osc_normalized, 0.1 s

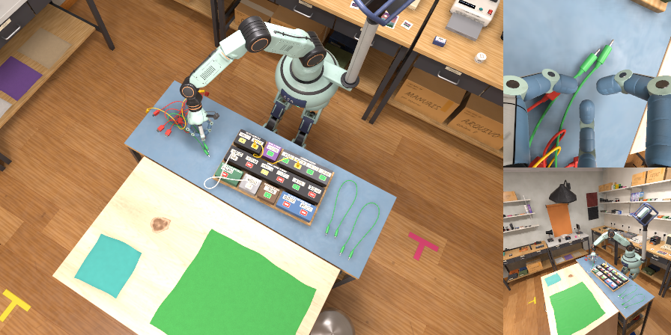R 514 -229 53, 32 36 -88, 94 -26 24, 24, tips 0 -20 133, 17 10 132, -18 10 133. Base. Camera 1095 351 1626, -34 -18 -92, -52 85 2

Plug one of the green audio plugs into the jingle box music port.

[0.000, -0.001, 0.013, -0.001, -0.001, 0.040, 0.66, 0.000, 0.000, 0.000, 0.000, 0.000, 0.000, 0.000, 0.000, 0.000, 0.000, 0.000, 0.000]
